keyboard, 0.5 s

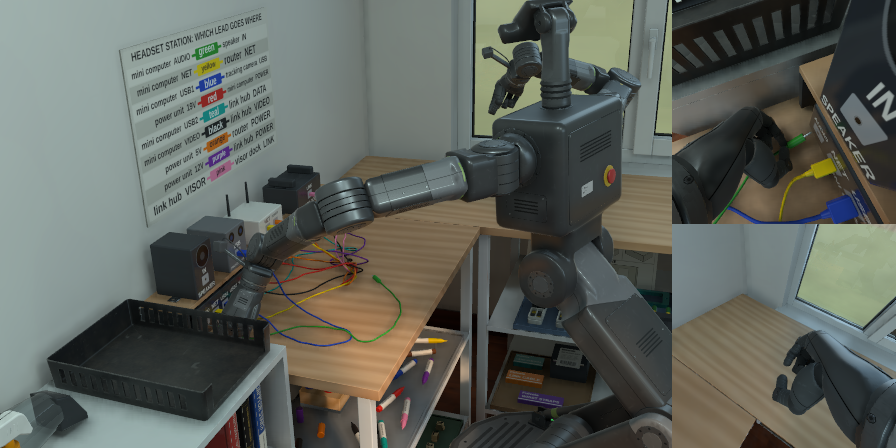R 404 580 2172, -40 91 9, 20 -1 98, 6, tips 18 32 107, 18 63 107, 7 44 74, -10 40 66, -21 39 59. L -295 897 1558, -27 88 38, 36 -27 89, 0, tips 17 -39 107, 19 -53 110, 6 -45 62, -10 -44 55, -23 -42 50. Base. Camera 907, -2 38 92, 100 6 0

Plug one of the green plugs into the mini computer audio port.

R> x1 L> a1 r4 w1 e4
